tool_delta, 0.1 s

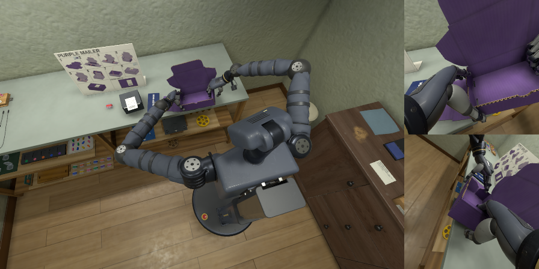R 97 923 732, 0 100 0, -100 0 -2, 27, tips 15 28 125, 22 73 126, 4 66 125, -12 66 122, -28 69 109. L -113 956 708, 53 82 21, 22 10 -97, 96, tips 16 15 122, 20 -106 124, 5 -106 126, -12 -108 121, -28 -106 101. Base. Camera 1810, 2 90 44, 100 -2 0

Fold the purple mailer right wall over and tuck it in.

R502491496500500500497t500500500i499493500m500499500r500500500l500498500 L497500500500501499497t499499501i483487489m512522500r500500500l500500500 B500500500
